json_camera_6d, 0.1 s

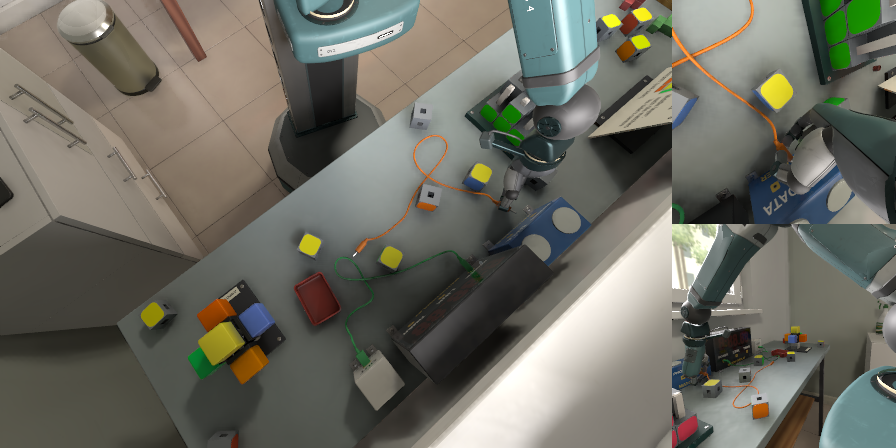R 343 -30 621, -13 85 50, 52 -38 77, 0, tips 18 35 106, 19 56 108, 7 45 63. Camera 639, -2 -26 -97
{"arm": {"position": [0.343, -0.030, 0.621], "rotation": [-0.845, -0.361, 0.394, 0.518, -0.376, 0.768], "gripper": 0.000, "thumb": [0.018, 0.035, 0.106], "index": [0.019, 0.056, 0.108], "middle": [0.007, 0.045, 0.063]}}

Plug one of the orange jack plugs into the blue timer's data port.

{"arm": {"position": [0.346, -0.026, 0.625], "rotation": [-0.847, -0.353, 0.397, 0.517, -0.376, 0.769], "gripper": 0.000, "thumb": [0.019, 0.044, 0.102], "index": [0.021, 0.047, 0.103], "middle": [0.007, 0.045, 0.063]}}
